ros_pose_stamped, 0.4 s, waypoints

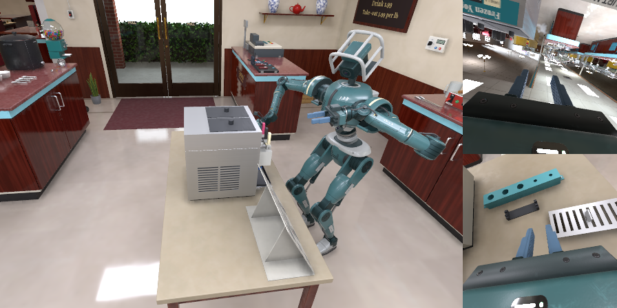R 421 -426 97, 69 -31 -65, -40 -92 2, 24. L 485 249 501, 93 -34 -16, 34 94 0, 46. Base. Camera 1236 1056 944, -36 -77 -52, -91 40 3
right_pose: {position: {x: 0.4213, y: -0.4260, z: 0.0967}, orientation: {x: 0.891, y: -0.182, z: 0.406, w: 0.094}}
right_gripper: {position: 0.0244}
left_pose: {position: {x: 0.4853, y: 0.2488, z: 0.5010}, orientation: {x: 0.131, y: 0.750, z: -0.114, w: 0.639}}
left_gripper: {position: 0.0460}
base: {forward: 0.0000, left: 0.0000, turn_left: 0.000}

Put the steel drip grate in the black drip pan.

right_pose: {position: {x: 0.4017, y: -0.5627, z: 0.0853}, orientation: {x: 0.877, y: -0.191, z: 0.428, w: 0.102}}
left_pose: {position: {x: 0.4853, y: 0.2488, z: 0.5010}, orientation: {x: 0.131, y: 0.750, z: -0.114, w: 0.638}}
